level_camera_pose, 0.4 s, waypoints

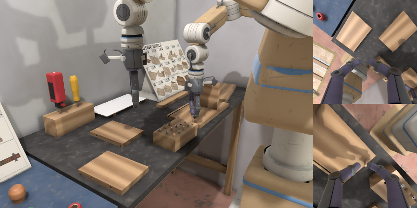R 150 377 887, 1 100 1, 13 1 -99, 20, tips 0 -19 146, 0 18 146. L -60 237 648, 2 100 -1, -15 2 99, 20, tips 0 18 146, 0 -18 147. Base. Camera 430, 0 36 93, 100 0 0
R537594472501600501513501401020t500500500i500500500 L485559412502600499485502599020t500500500i500500500 B500500500

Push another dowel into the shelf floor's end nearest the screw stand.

R537592475500600500513500401021
